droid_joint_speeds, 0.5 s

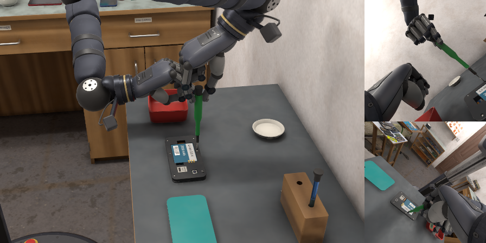R joints 73 8 -100 55 105 -102 -152, 486 -78 1021, -4 6 -100, -95 -31 2, 1, tips 15 37 124, 16 61 125, 7 45 63, -10 43 56, -22 42 51. L joints 17 10 -82 74 -78 -88 105, 474 34 961, 83 26 -49, -51 2 -86, 0, tips 21 -44 81, 17 -48 124, 6 -44 74, -10 -40 66, -23 -38 60. Torso joints 921. Base. Camera 509 -868 1489, -6 83 -56, 100 7 -1

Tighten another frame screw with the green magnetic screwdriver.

[-0.02, -0.01, 0.00, -0.03, -0.01, 0.01, -0.02, 1.00, 0.000, 0.000, 0.000, 0.000, 0.000, 0.000, 0.000, 0.000, 0.000, 0.000, 0.000, 0.000, 0.000, 0.000, 0.000, 0.00, 0.00, 0.00, 0.00, 0.00, 0.00, 0.00, 1.00, 0.000, 0.000, 0.000, 0.000, 0.000, 0.000, 0.000, 0.000, 0.000, 0.000, 0.000, 0.000, 0.000, 0.000, 0.000, 0.000, 0.000, 0.000, 0.000]
